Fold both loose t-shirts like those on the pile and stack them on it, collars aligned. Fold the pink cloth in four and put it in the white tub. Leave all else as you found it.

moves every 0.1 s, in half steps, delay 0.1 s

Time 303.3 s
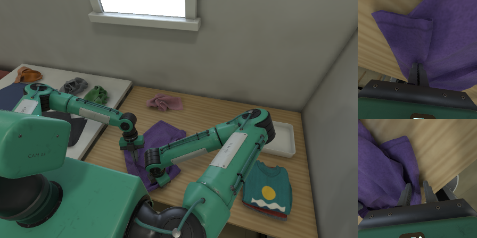C551 R469712330500600500559500419029e554623338 L434713360503592461600501509003e347629390

R500512498e508526490
R500506498e504518493
Re503504497
hold
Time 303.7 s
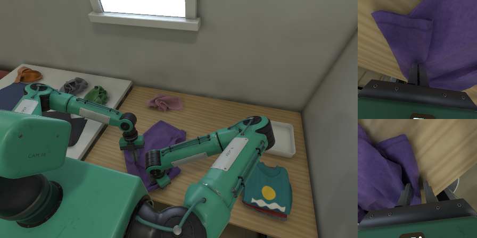C551 R469715330500600500559500419029e555629336 L434713360503592461600501509003e347629390

hold
hold
R500500498500500500497
hold
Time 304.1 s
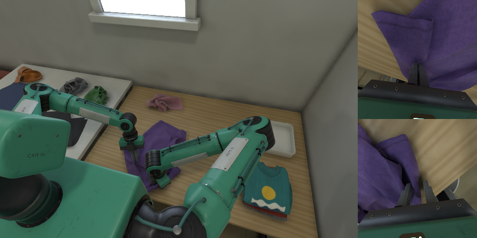C551 R469715330500600500559500419029e555629336 L434713360503592461600501509003e347629390

R500498500500500500496
R498498500
R498498500500500500496
hold
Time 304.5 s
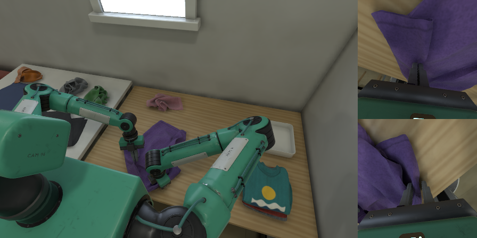C551 R469715330500600500559500419022e555629336 L434713360503592461600501509003e347629390

hold
R500500498502500500496
hold
R500498498500500500500
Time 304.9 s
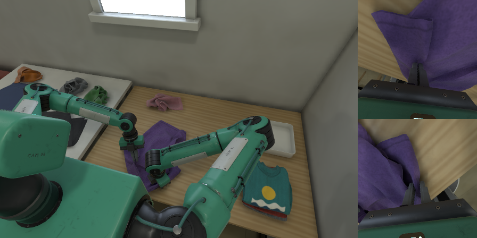C551 R469715330500600500559500419014e555629337 L434713360503592461600501509003e347629390

R500498500
hold
hold
hold
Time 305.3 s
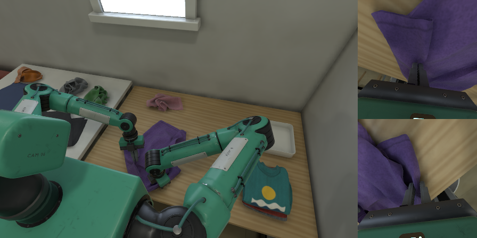C551 R469715331500600500559500419014e555629337 L434713360503592461600501509003e347629390

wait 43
R500498498500500500493
R498498499500500500493
R498498500500500500495
hold
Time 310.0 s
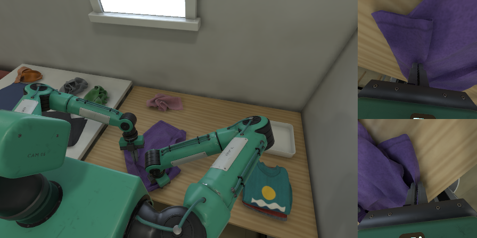C551 R468715331500600500559500419005e555629337 L434713360503592461600501509003e347629390

hold
R500500498
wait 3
R507484502502502500500 L494486500504496501500
R512472507502504500500 L490474502509490502500
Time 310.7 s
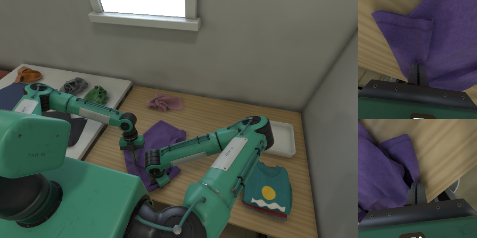C551 R468715331500600500559500419002e555629337 L434713360503592461600501509003e347629390

R515466509502506500500 L489468505511488503500
R515466511502506500500 L489468505511490503500
R517464512502506500500 L489468507509490504500
R516464513502506500500 L490466509511490501500
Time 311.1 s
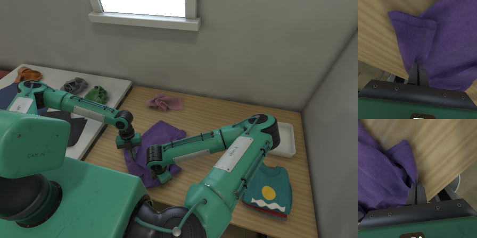C551 R471708333501600501556501417002e559624335 L432707361504595468599502517003e343624390

R516464515e518466489 L491466506511490501500e489470499
R516464515502504500500e515468488 L492466508511488503500
R517464516504506499500e517468487 L492466510509488504500
R515464517504506499500 L494464510509490504500
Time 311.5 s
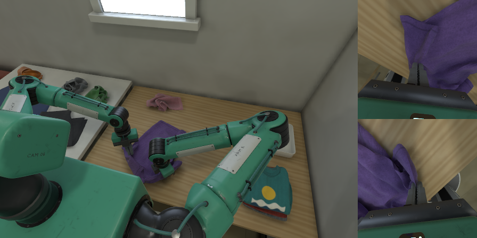C551 R475701336501600502553502415002e562617332 L430700363505597475597502525003e341618390

R515462517502506500500 L496464509511490503500
R515460519502506500500 L496462509511488503500
R518460520502506500500 L498462509511488503500
R516460521502506500500 L499462511511490501500
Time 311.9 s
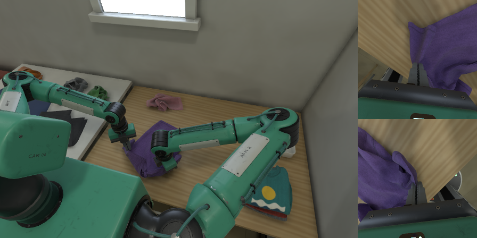C551 R478693340501600504549503413002e566611329 L429693366504598483594502533003e339612389

R516460521504506499500 L499462513511490501500
R516460523506508500500 L501460512510488499500
R517458525506508500500e514470482 L501458514510486498500e495468495
R517456527506508499500e511466485 L504456517510486498500e497470497
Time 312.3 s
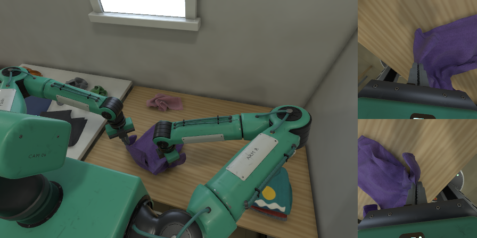C551 R482684345502600507545506411002e569606325 L429685369505600491591499540003e338607389

R518456529506508499500e509472485 L505456521510488499500e501474498
R519456532506508499500e510476483 L506456523510488499500e498476499
R519454534506508500500e510476483 L506456525510488498500e497474495
R517454533506508500500e510474483 L507454527510488498500
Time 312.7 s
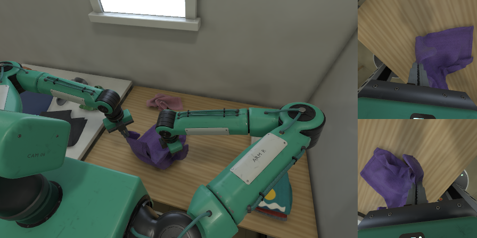C551 R486675352503599511539509408002e571599321 L430675374506600499587495549003e337601388

R517452535506510500500 L507452527510486499500
R517454535506510499500 L507452529510486499500
R519454534506508499500 L507454529510488499500
R518454537508508498500 L508454531510488498500
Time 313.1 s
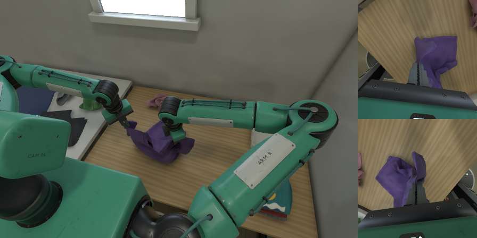C551 R490665360504599515533513406002e573594318 L432665380507600507582490557003e337595387

R518454537506508500500 L508454533510488498500
R518454539506508500500 L508452533512488497500
R518454539506508499500 L508454533512488499500
R516454537506508499500 L508454533510486499500
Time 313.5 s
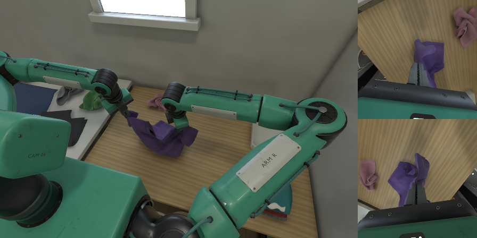C551 R494656368505598519528517405002e573590316 L434656387508599514576485563003e338590386

R515456535508508498500 L508456533510486498500e512476497
R515458535508508500500 L508456533510488498500e509474496
R515458535506508500500e497480497 L508458531510490498500
R515458535506508500500 L508458531507494496500
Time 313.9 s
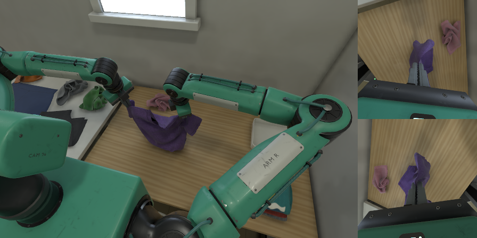C551 R498646377507597523522521405002e573587315 L436646395507597522570479569003e340584385

R513458536506506500500 L508460533505494497500
R513460536506506500500 L508460533505494497500
R513458536508506500500 L511460534505494497500
R513460536508506500500 L509460535505494497500
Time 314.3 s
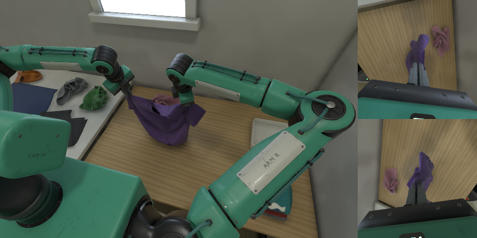C551 R501638385507596527517525405002e572583315 L438638402508596527566475571003e341581385

R515460535506506500500 L509460535505494497500
R513460536506506500500 L509460535505494497500
R513460536506506500500 L511460536505494497500
R513460536506506500500e487484507 L512460538507494496500e514484499
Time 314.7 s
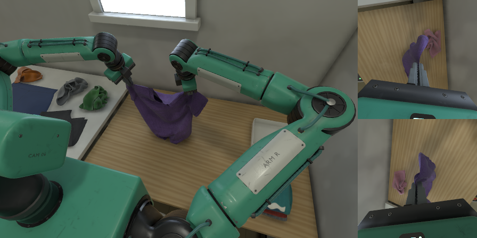C551 R505629393508595531513530405002e571581316 L440629410509595530562471573003e343579385

R513462536508506500500 L510462539507494496500e514484499
R513462536508506500500 L509462537505494495500
R512462538506506500500 L510462539505494495500
R512462538506506500500 L510462541505494497500
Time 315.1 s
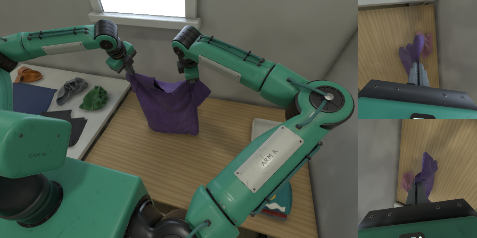C551 R508621401510593535509534406002e568578317 L442621419511593534558466574003e345576384

R514462538506506499500 L512462540507494496500
R513462536508506498500 L512462538507494496500
R511464536508506500500 L512464540505494497500
R511466534506504500500 L510466539505496497500e525490502
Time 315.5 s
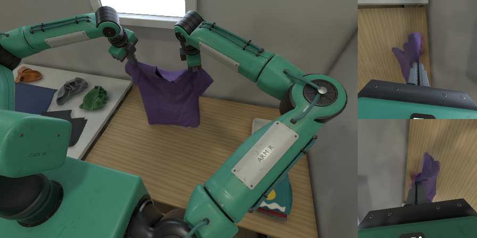C551 R511614410511592538505538408002e565576319 L445614428512592538553462575003e349574385

R505478521504502501500 L506478523
L500490508502498500500
hold
L499498496
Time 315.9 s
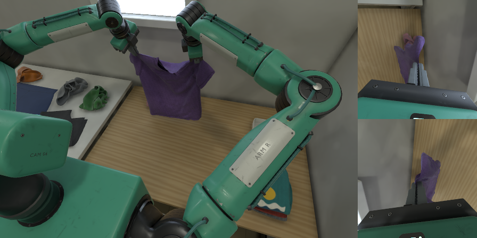C551 R512609415512590541503541409002e564575321 L446609434512591540551460576003e352572385

hold
hold
hold
R500498498 L497498497
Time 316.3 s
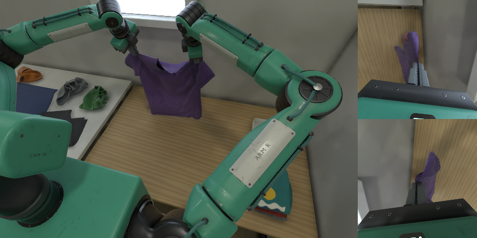C551 R512609415512590541503541409002e564575321 L446609434512591541551459576003e352572385

hold
hold
hold
hold
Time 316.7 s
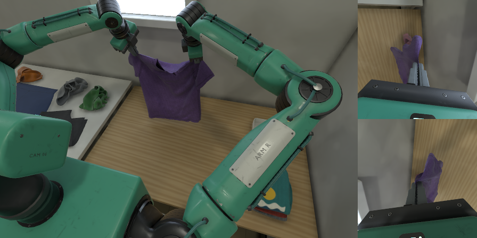C551 R512609415512590541503541409002e564575321 L446609434512591541551459576003e352572385

hold
hold
hold
hold
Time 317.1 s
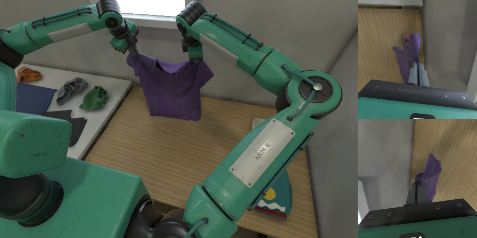C551 R512609415512590541503541409002e564575321 L446609434512591541551459576003e352572385

hold
hold
hold
hold
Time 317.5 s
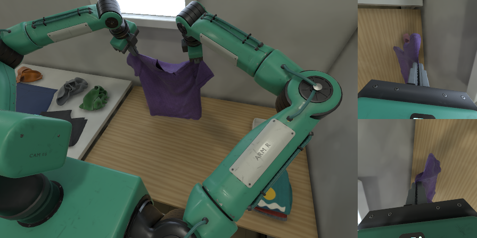C551 R512609415512590541503541409002e564575321 L446609434512591541551459576003e352572385

hold
hold
hold
hold
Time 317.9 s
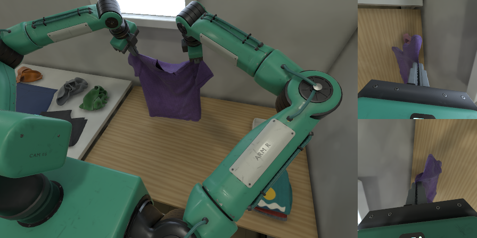C551 R512609415512590541503541409002e564575321 L446609434512591541551459576003e352572385

hold
hold
hold
hold
hold
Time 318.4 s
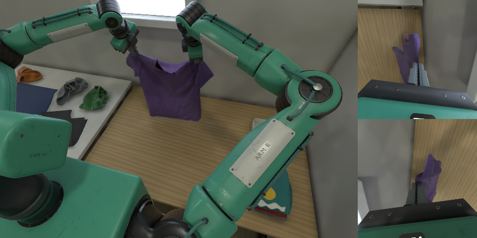C551 R512609415512590541503541409002e564575321 L446609434512591541551459576003e352572385

hold
hold
hold
hold
R506502517e490498511 L504502517
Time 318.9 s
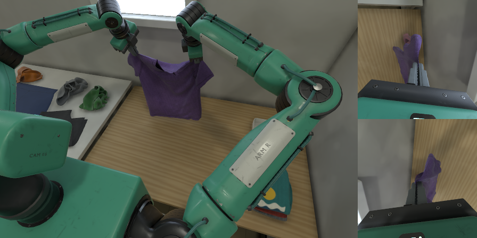C551 R512609415512590541503541409002e564575321 L446609434512591541551459576003e352572385

R511506534 L509506535502500500500
R512508538502502500500 L510508541
R510510532 L508508533503500497500
R508506525504500499500 L504506524
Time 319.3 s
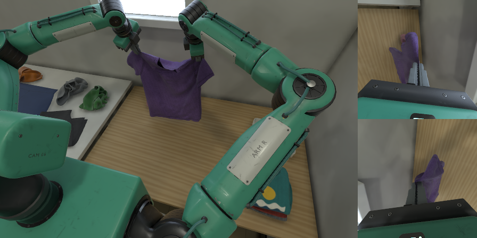C551 R514611421512590541502541409002e562575323 L448611440512590541551459576003e355573386

R506504517 L502506516
R505506511 L503508512502500500500
R502510508502500500500 L502510510504500499500
R501512506 L501510506
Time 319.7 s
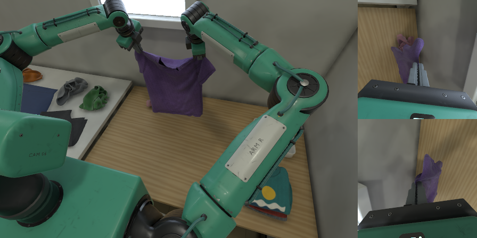C551 R516613425512590542502542409002e561577325 L449613445513590542550457575003e356575387

R500510502502502500500 L499510502
R499508494 L497508495
R496510484500500500500 L494510485500500500500
R493512473 L492510475498500500500e491500498
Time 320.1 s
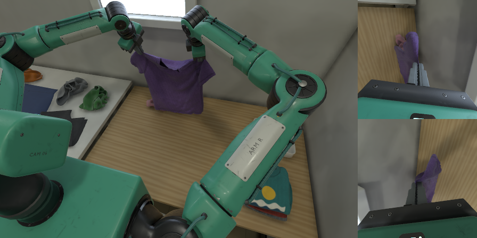C551 R517615426513589543502543410002e561578326 L449615446513589543550456575003e356577387

R492512467498500500500 L490512468
R490512459496500501500 L488512460498500500500
R489512455e513500486 L487514456496500501500
R488514453498500500500e513498484 L485514456
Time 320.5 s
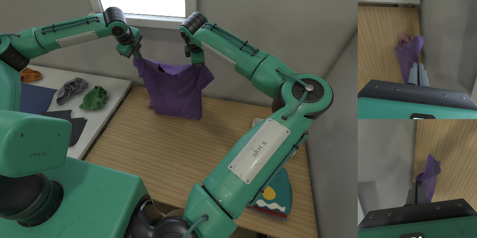C551 R515619420512590542502542409002e564579323 L447618440513590542551457575003e352577387

R488514453498500500500 L484516454498500500500
R486518454496500501500 L486518454496500501500
R489518455494500501500 L487518456494500501500
R488522453492498502500 L486520454495500503500e487502497
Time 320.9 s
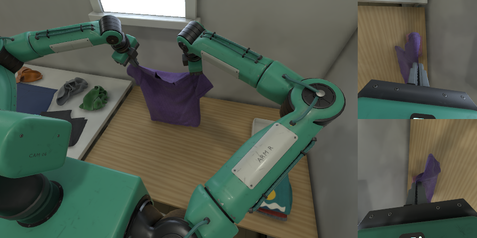C551 R512622411512591540502541409002e567579319 L444622430512591540551459576003e347578386

R488522452494498501500 L484522453495500503500e489500497
R487522448494500501500 L485522448494500501500
R484524446494500500500 L484524446494502501500
R485524448494498500500 L485526448494502501500
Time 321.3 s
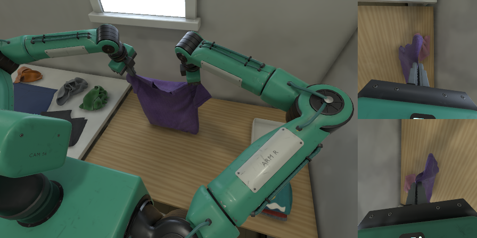C551 R510627401511593536502536407002e570581316 L441627420511592537552463577003e344578385

R485526450492498502500e510504489 L483526451492500502500
R486528452492500502500 L486526452493500504500
R487528450492500502500 L485528450493502504500
R487530448490498502500 L485530450490502502500e489508499
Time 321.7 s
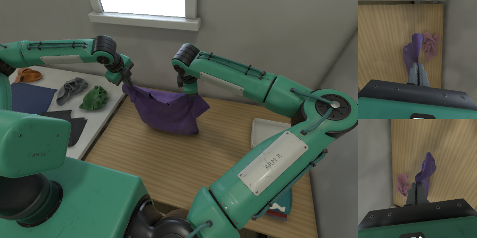C551 R506633390510594532503532405002e572582313 L438633410510594532553468578003e340580385

R485530448490498502500 L485532450490502502500
R485532450490498502500 L485532450490502502500
R485534450490498502500 L485534448491502504500
R485534450490498502500 L485536448491502504500
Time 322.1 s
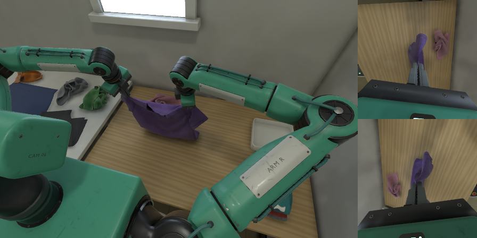C551 R503640379507596526504526403002e575585311 L435640399508596526555474579003e338582384

R485536450490498502500e504512499 L485536450490502502500
R487536450490498501500e504510499 L486536452490502502500
R487536450490498501500e506512499 L486536452490502502500
R486536452490498502500 L486536452491502504500
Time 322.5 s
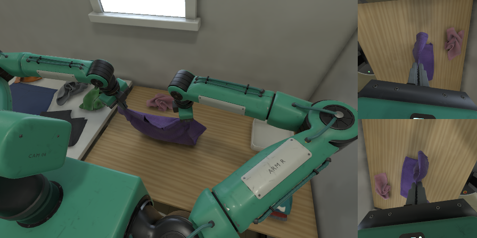C551 R500648369506598519505519402002e576587311 L432648389506598519557481580003e337586385

R486538454490498502500 L486536452491502504500
R489538455490498502500 L486538454490502502500
R489538455490498502500 L487538456490502502500e501516504
R487538458492498502500 L487538458492502502500
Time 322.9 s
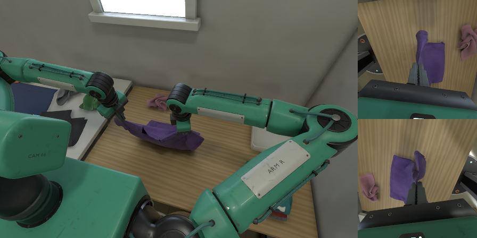C551 R498657359504599512506512401002e577591311 L429657379504599512558487580003e336590386

R488538460492498502500 L488536460492502502500
R488538462492498502500 L488538462492502502500
R488538462492498502500 L489540464492502502500
R488540462490496502500e500518506 L488540462492504502500
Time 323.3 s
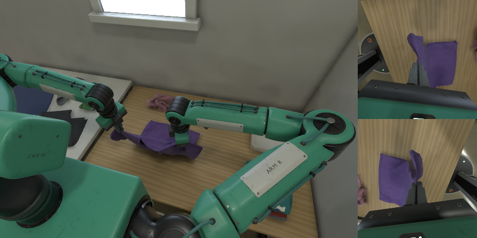C551 R495665351502600507507506400002e578596311 L427665371503600507560493580003e336594386

R490540461490496502500 L489540464491504504500
R491542463492498502500 L489542464493502504500
R491542465492498502500 L491542465492502502500
R491542465492498502500 L491542465492502502500e508524506
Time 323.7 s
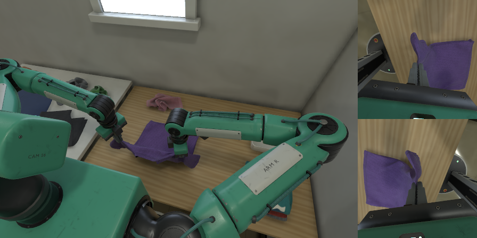C551 R493675343500600500509500400002e578600312 L424675363500600501562499579003e338599388

R490540468492498502500 L489542466492502502500e505524505
R490540468492496502500 L489540466492502502500e507524504
R490542468492496502500 L490540468492504502500e507528504
R492540467493498504500 L492538469492504502500
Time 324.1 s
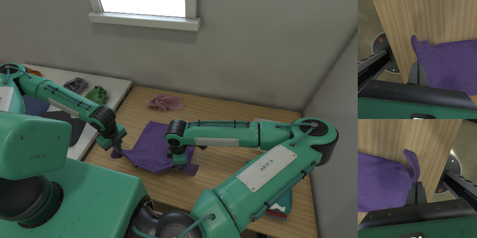C551 R491684337499600494512494401002e577606314 L422684356499600495563505578003e339605389

R492540467493498504500 L492542469492502502500
R492538469 L492540469494500501500
R490540469496500501500 L490540469496500501500
R491538471 L491538471
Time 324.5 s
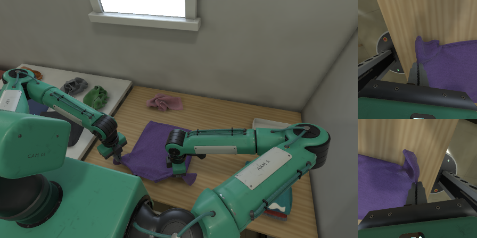C551 R489693330497599490513490401002e577613315 L421693350497599490564510576003e341612390

R491538473498500500500e490526509 L491538471496500501500
R493538471496500501500e490522509 L491538471
R494534475e493526504 L494534475498500500500
R496522483498500500500 L496520484
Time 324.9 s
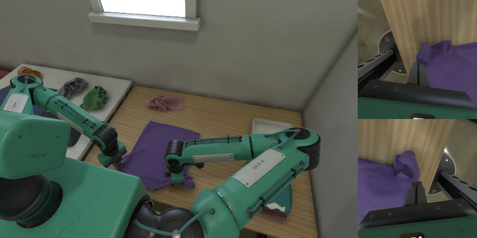C551 R487702324496599487513488402002e576618316 L419702344497599487564512576003e342619390

L499506494
hold
hold
hold
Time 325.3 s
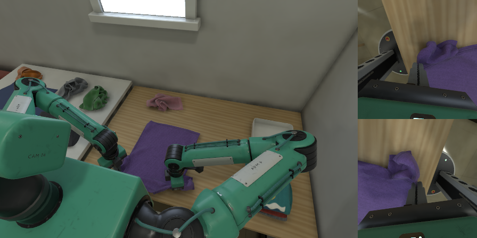C551 R487705322496599486513487402002e575621316 L418705342496599487564512576003e343621390

hold
hold
L500498498
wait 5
R500512498 L500512498498500500500
R500524498498500500500 L499524496
R499528496 L499528496496500501500
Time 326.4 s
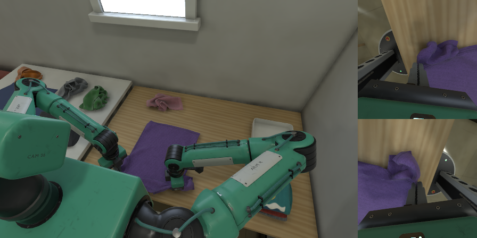C551 R487707322496599486513487402002e575622316 L418707342496599486564513576003e343622390

R499524496498498500500 L497524497e502510500
R499520496 L497520497
R499516496498500500500 L499516496498500500500
R499512496 L499512496
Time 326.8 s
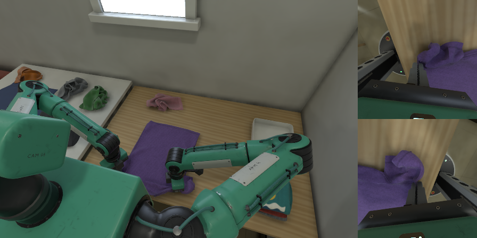C551 R487712322496599485514485402002e575625316 L418712342496599485564514575003e343625390

R500508498498500500510 L499508496498500500510
R498502499498500500506 L499502496498500500507
R497500497
L500498498500500500497
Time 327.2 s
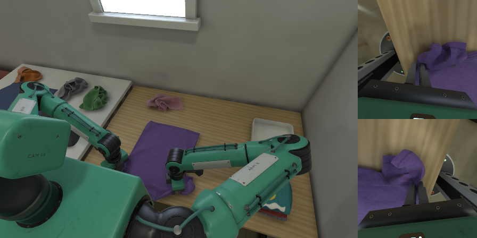C551 R486713321495598483514484402007e574627316 L418713341495598483564516575009e343626390

hold
L500500498500500500506
hold
hold
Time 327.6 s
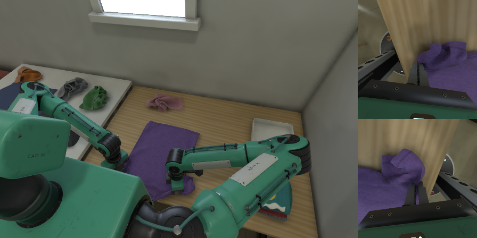C551 R486713321495598483514484402007e574627316 L418713341495598483564516575009e344626390

R500498498502500500509 L500498498500500500508
hold
R500498498500500500500
hold
